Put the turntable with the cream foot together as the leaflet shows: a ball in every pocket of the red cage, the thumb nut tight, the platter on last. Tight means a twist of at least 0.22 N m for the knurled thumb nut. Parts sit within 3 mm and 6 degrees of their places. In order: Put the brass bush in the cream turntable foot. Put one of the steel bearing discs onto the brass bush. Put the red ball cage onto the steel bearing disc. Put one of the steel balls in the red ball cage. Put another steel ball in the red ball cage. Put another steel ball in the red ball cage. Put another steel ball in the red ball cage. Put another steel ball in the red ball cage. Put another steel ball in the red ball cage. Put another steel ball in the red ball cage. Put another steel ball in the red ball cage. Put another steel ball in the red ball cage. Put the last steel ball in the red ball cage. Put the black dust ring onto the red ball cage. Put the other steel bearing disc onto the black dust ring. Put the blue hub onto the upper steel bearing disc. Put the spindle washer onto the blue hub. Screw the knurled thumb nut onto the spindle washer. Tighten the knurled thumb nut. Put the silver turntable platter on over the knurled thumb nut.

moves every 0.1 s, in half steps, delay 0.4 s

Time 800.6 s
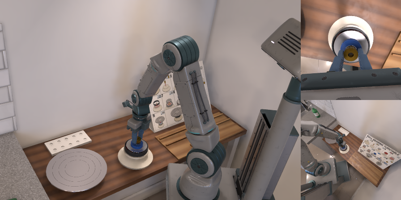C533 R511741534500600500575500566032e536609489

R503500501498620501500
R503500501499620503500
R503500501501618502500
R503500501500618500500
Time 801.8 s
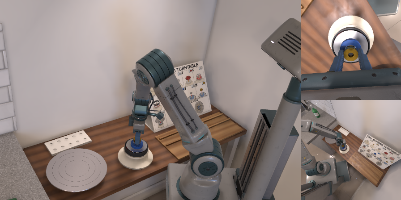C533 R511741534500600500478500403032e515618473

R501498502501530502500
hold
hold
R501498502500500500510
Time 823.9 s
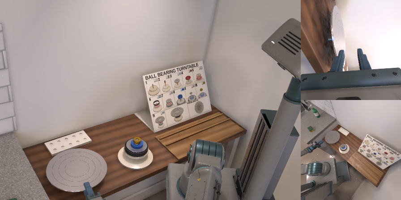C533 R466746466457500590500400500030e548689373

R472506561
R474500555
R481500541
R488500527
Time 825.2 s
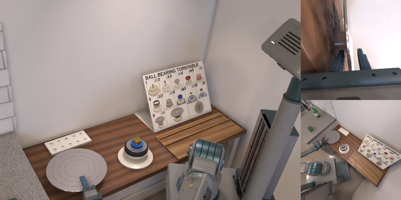C533 R459755483457500590500400500028e536707377

R501480502
R501462502
R502440499
R506416504511504506500
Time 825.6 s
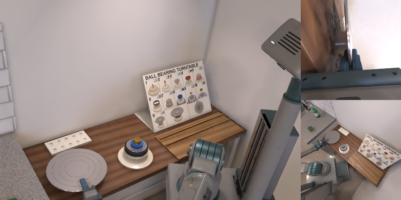C533 R459755483457500590500400500006e536708377

R514404511511510506500
R530408524509518505500
R547424536506528504500
R558438547508534503500
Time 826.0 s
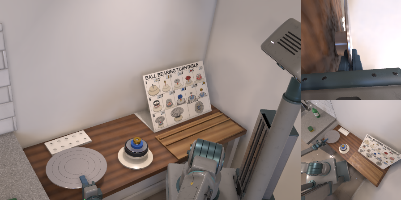C533 R459750483456504590498400504006e537701376

R564454550508536503500
R566466550507534501500
R568474549507534501500
R568478551507536501500
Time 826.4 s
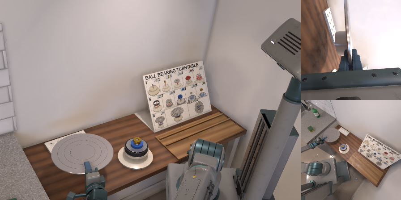C533 R466731488471502596500400502006e533681379

R570482550507536501500
R570484550509536500500
R573488551509534500500
R573490551508532499500
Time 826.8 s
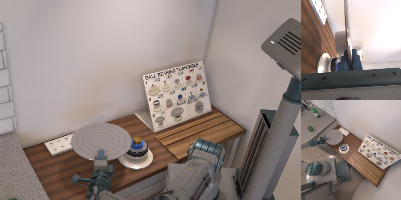C533 R478726497494502600500400501006e527674383

R571492552508524499500
R560496546508516499500
R543500533508508499500
R525500517
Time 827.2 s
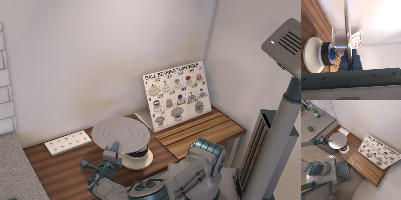C533 R492724507520501598501400501006e518670390

hold
R503496501
R500496500507500497500
R500496500509500496500
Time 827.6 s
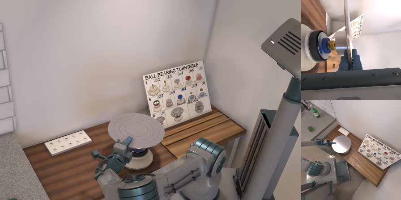C533 R505724517533501594501400500006e511671395

hold
hold
R500512500507500497500
R500528500
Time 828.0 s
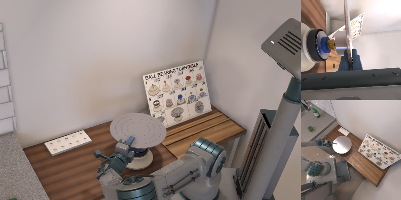C533 R506724518533500594501400500006e511672395

R499536498
R500532500505500496500
R502526499
R500520500
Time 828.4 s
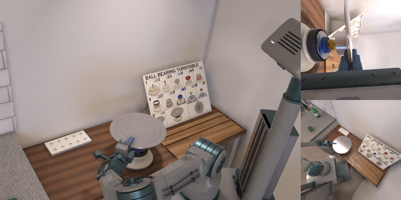C533 R506725517533499594500400499006e510674395

R500514500
R503512501
R502506499
hold
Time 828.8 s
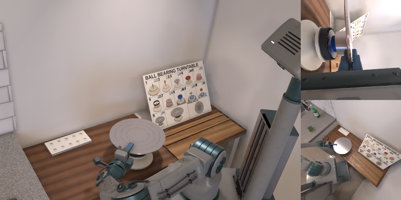C533 R506733517533499594499400500006e508680395

R500498500
hold
hold
hold
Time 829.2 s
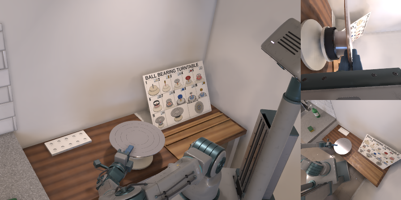C533 R506737517533498594499400498006e507683395

R500500500498500501526
hold
hold
hold
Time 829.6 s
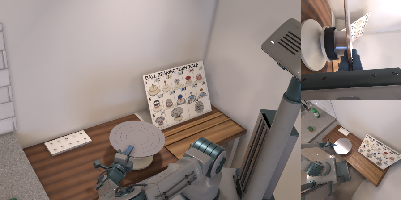C533 R506737517533498594499400498006e507684395

hold
hold
R499500498
R494500485
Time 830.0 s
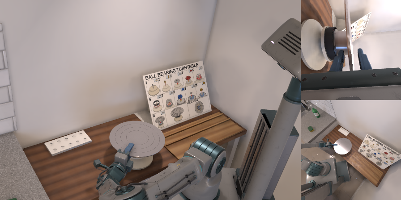C533 R506737517533499594499400499032e507683395

R489500470
R484500455
R482498445498500501500
R478498435
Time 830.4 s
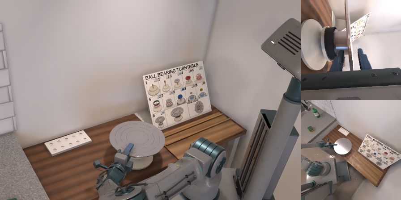C533 R505737516533499594499400499032e508682395

R476500432
R478500440
R483498453
R490498474
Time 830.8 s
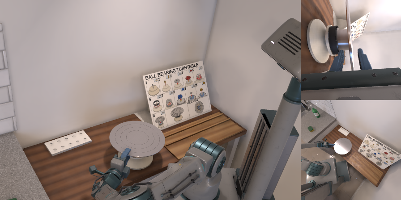C533 R502736507533500594499400500032e511679393

hold
hold
hold
hold
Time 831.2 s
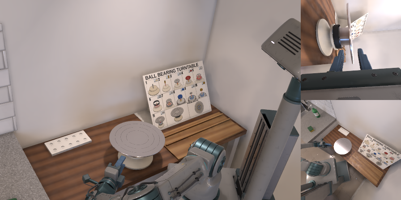C533 R498736496533500594499400500032e516674390

hold
R500500500498500501500
hold
hold
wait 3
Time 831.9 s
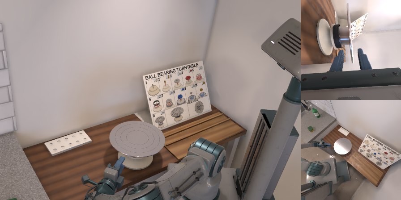C533 R498736495533500594500400500032e516674390

hold
hold
hold
hold
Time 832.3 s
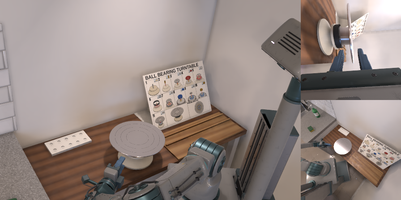C533 R498736495533500594500400500032e516673390

hold
hold
hold
hold
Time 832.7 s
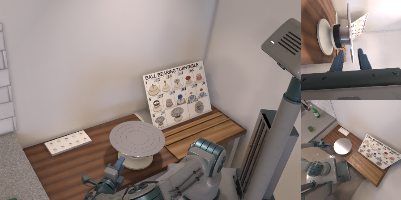C533 R498736495533500594500400500032e516673390

done
